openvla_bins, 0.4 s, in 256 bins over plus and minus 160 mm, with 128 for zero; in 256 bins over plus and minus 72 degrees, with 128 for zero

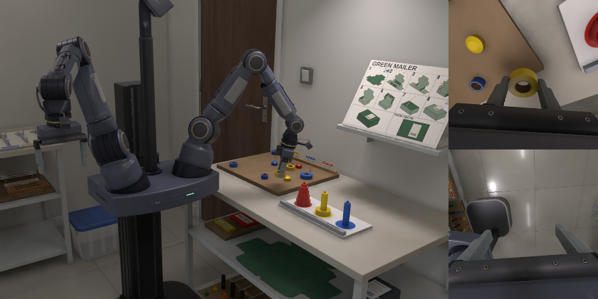R -461 45 1278, -1 95 30, -81 16 -56, 110. L 243 99 1926, -22 93 31, -6 30 -95, 48. Base. Camera 754, 1 -96 -30

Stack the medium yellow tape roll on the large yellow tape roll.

128 128 128 128 128 128 255 168 118 55 128 134 130 89 128 128 128
